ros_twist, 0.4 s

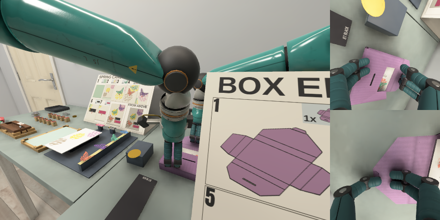R 596 -183 0, 3 -1 -100, -88 48 -3, 15, tips 0 -15 127, 12 17 129, -12 17 129. L 481 -59 55, 42 -6 -91, 89 -15 42, 65, tips 0 42 141, 12 -41 142, -12 -41 142. Base. Camera 200 -9 262, 95 -9 -30, -10 -100 0

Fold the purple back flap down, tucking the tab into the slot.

right_twist: {linear: {x: 0.000, y: 0.000, z: 0.000}, angular: {x: 0.00, y: 0.00, z: 0.00}}
right_gripper: {position: 0.016}
right_thumb: {thumb_x: 0.000, thumb_y: -0.004, thumb_z: 0.003}
right_index: {index_x: 0.000, index_y: 0.000, index_z: 0.002}
right_middle: {middle_x: 0.000, middle_y: 0.000, middle_z: 0.002}
left_twist: {linear: {x: 0.000, y: 0.000, z: 0.000}, angular: {x: 0.00, y: 0.00, z: 0.00}}
left_gripper: {position: 0.067}
left_thumb: {thumb_x: 0.000, thumb_y: 0.000, thumb_z: 0.000}
left_index: {index_x: 0.000, index_y: 0.000, index_z: 0.000}
left_middle: {middle_x: 0.000, middle_y: 0.000, middle_z: 0.000}
cmd_vel: {linear: {x: 0.000, y: 0.000}, angular: {z: 0.000}}
